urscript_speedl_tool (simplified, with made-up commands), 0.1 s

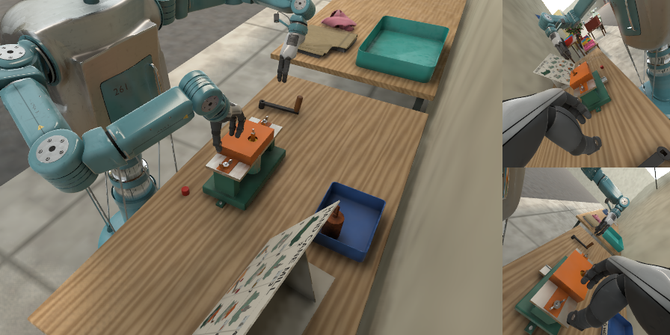R -54 569 701, 0 100 0, 52 0 85, 54, tips 15 10 125, 24 78 126, 6 79 125. L 118 607 1104, -9 100 1, 25 1 97, 37, tips 15 -22 124, 21 -74 125, 4 -75 125. Base. Camera 797, 1 69 72, 100 -1 0

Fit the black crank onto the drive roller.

right: speedl(in_tool([-0.010, 0.056, -0.056, 0.00, 0.00, -0.23]), a=5)
right: rq_move(144)
right: set_thumb([0.000, 0.000, 0.000])
right: set_index([0.000, -0.029, -0.011])
right: set_middle([0.000, -0.035, -0.011])
left: speedl(in_tool([-0.046, 0.185, 0.101, 0.01, 0.18, 0.02]), a=5)
left: rq_move(192)
left: set_thumb([0.010, -0.156, -0.030])
left: set_index([-0.010, 0.112, -0.020])
left: set_middle([0.000, 0.069, -0.010])
set_base([0.000, 0.000, 0.00])
